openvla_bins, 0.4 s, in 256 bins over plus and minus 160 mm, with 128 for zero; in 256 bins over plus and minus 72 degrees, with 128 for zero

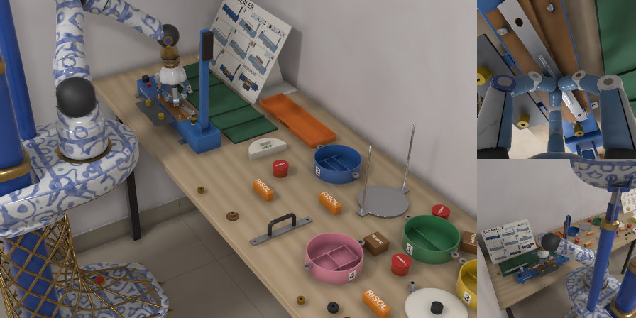R -212 -191 2316, 5 79 61, 94 17 -30, 3, tips 0 -10 132, 10 6 133, -7 3 133. Base. Camera 1245, 0 -82 -58

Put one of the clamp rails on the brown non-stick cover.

129 123 125 128 128 129 0 128 128 128 128 128 128 128 128 128 128 128 128
